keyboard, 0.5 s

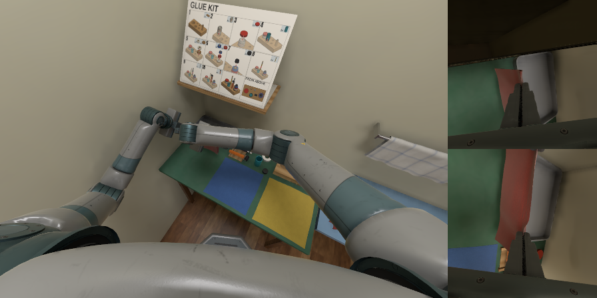R -72 630 513, 21 80 56, 38 -59 71, 2. L -220 629 594, 24 81 54, 39 -59 71, 2. Base. Head 6 54. Camera 799, 0 81 58, 100 0 0

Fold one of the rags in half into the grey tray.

R> d27 f1 w50 i4 l2 x2 L> d28 f2 w50 i5 l3 z2
